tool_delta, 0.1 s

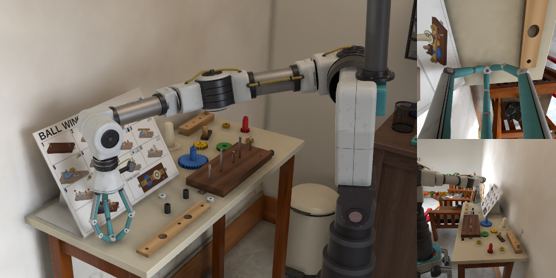R -244 852 1215, 0 100 0, 36 0 -93, 15, tips 0 -13 199, 14 8 199, -11 7 200. Base. Camera 869, 0 43 90, 100 -1 0

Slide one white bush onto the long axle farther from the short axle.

R534481483499500502485t500506498i492494497m509496497 B500500500
